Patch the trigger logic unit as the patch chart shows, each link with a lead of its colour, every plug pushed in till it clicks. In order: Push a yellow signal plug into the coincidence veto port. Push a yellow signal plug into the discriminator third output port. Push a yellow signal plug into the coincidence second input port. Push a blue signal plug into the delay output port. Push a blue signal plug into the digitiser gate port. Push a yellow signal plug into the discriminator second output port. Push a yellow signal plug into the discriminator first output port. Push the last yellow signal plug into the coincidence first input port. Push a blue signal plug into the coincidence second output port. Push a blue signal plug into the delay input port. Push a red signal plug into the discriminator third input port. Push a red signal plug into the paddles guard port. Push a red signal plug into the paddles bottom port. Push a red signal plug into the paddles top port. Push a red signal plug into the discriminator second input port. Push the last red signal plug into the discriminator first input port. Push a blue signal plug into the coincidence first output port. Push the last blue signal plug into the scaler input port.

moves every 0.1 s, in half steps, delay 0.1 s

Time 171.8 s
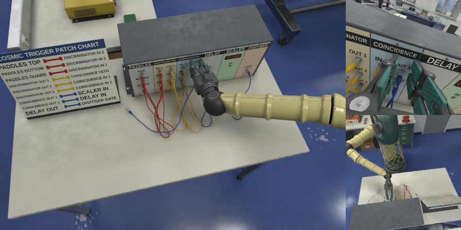C562 R527689405477534591597500524026e645622313

R440486431500490500500
R412496443500490500500
R398500458500490500500
R393500468499488498500
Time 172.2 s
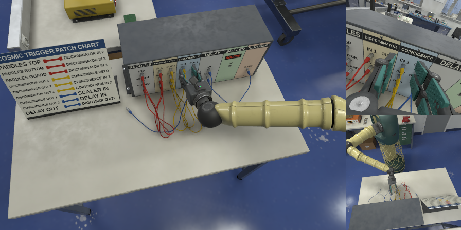C562 R513686392471534589595500531040e635619314

R390498472500488500500
R391498469500488500500
R388500469500488500500
R392504467500488500500
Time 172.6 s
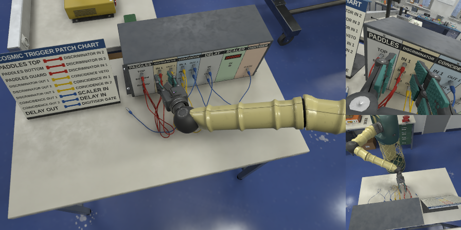C562 R489687386463534586592500539040e616617314

R399518463500488500500
R414540465500486500500
R434570472500486500500
R453592479501488502500
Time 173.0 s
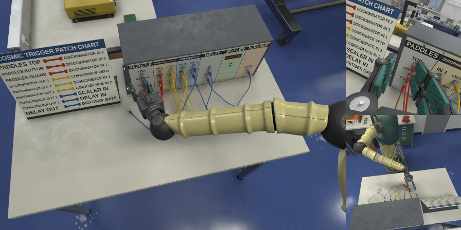C562 R469693378456534583588499547040e600622314

R464604482501488502500
R470608485500488500500
R474606488500490500500
R479594489500494500500
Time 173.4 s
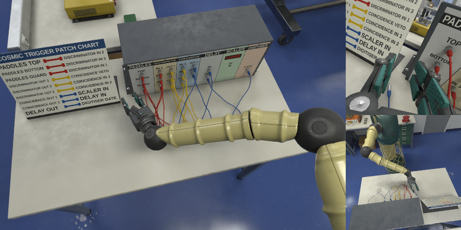C562 R460715375449534579584500554040e592637315

R485572490500496500500
R494544494
hold
R501502497
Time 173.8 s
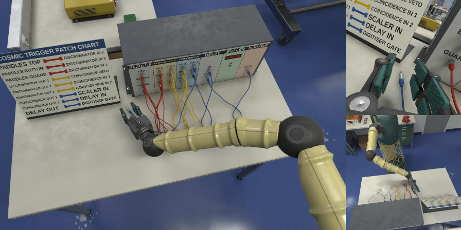C562 R458729373447534578583500556040e589644315

hold
R500500500500500500492
R500504507
R497510518500498500500
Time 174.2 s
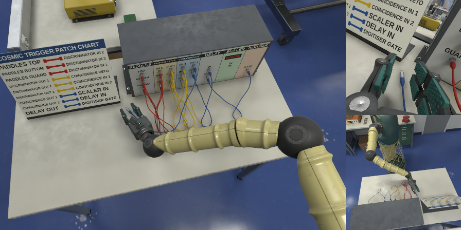C562 R458729373447534578583500556035e588644315

R495520524
R494530522500498500500
R496530516
R499522505
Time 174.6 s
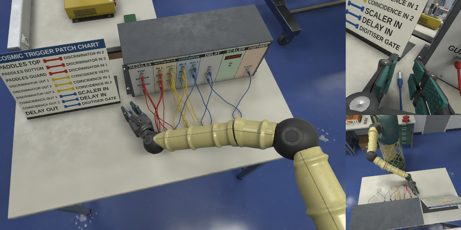C562 R457734378446535577582500558032e586649315

R500512500
hold
hold
R502502499500500500490
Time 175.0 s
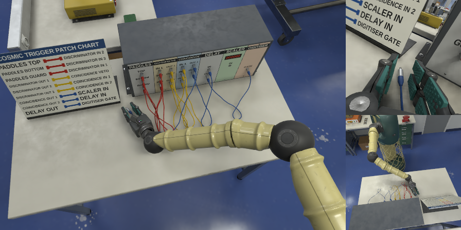C562 R456736379446534577582500558032e586650315

R502502499500500500490
R500502500500500500490
R499502498500500500478
hold
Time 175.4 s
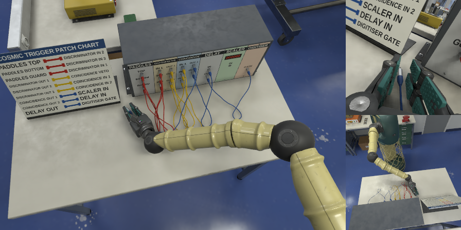C562 R457736379446534577582500558019e586650315

hold
R500498500
R500484500
R500464500
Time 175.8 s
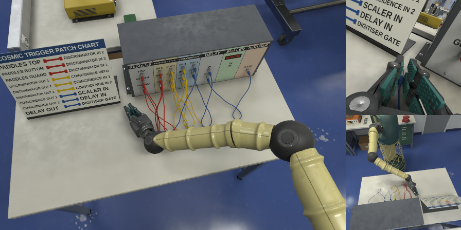C562 R457736379446534577582500558011e587649315

R505434497500502500500e512446500
R512410497500504500500e519432500
R516394500499508498500
R522392501499508498500
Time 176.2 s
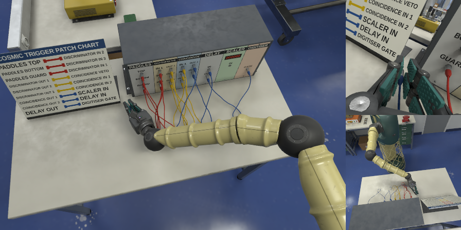C562 R459721379447534578583500556011e591637315

R528392504500508500500
R535396507500508500500
R543400509500510500500
R554412512500510500500
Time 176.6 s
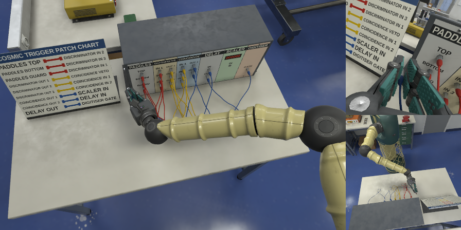C562 R465698380452534581586500551011e600623314

R574438519500510500500
R593464524500510500500
R601484526500510500500
R606496525500508500500
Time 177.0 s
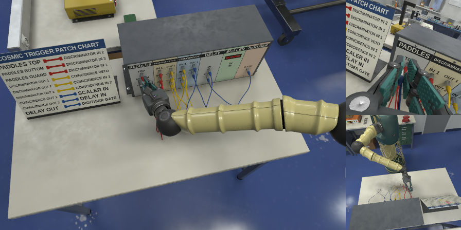C562 R483687384458534584590500545011e617617314

R606500525500508500500
R608498524500508500500
R608498524500510500500
R609500523500510500500
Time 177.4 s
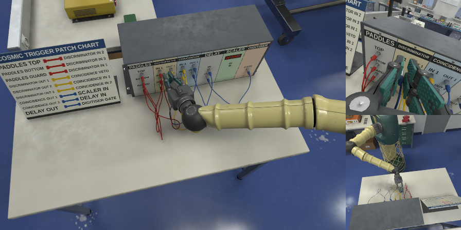C562 R506686389463534586592500539011e637619313

R607498523502508499500
R607500523502508499500
R607504523500510500500
R604512522500510500500
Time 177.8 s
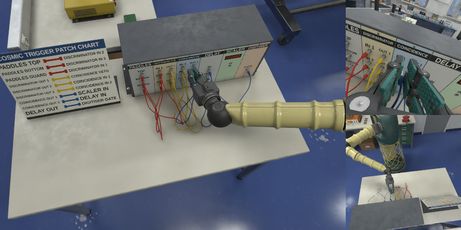C562 R530687394469534589594500533011e657623310

R599526522500508500500
R596540520500508500500
R594550521500510500500
R593554519500508500500
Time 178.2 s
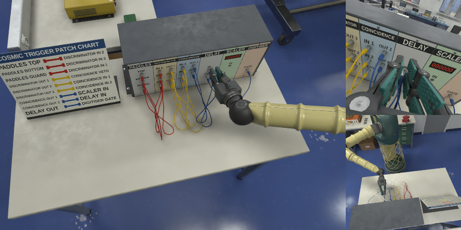C562 R551693399474534590596500527011e672630306

R590552518502506499500
R582546516
R561536513500502500500
R539524507
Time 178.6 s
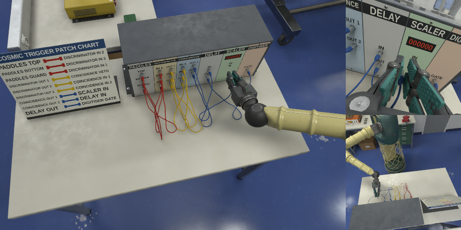C562 R570704404478534591597500524011e683638301

R517510501
hold
R500496496
hold
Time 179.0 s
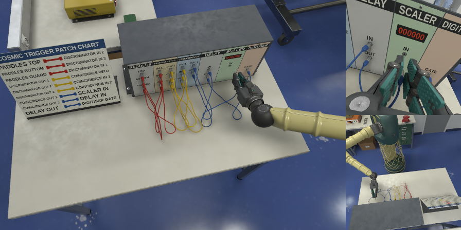C562 R574707404478534591597500523011e684639300

R496498498
hold
R495500515
R495500538
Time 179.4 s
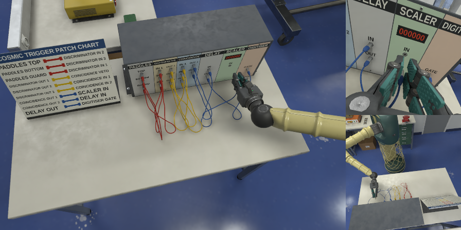C562 R573707404478534591597500523011e683638301

R490500550
R488498549
R489496539
R491496528
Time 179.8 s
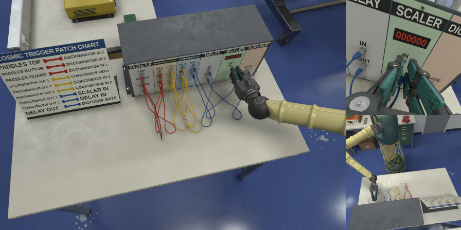C562 R572707415478534591597500523011e676636305

R493496520
R495496519
R494496517
R494498517
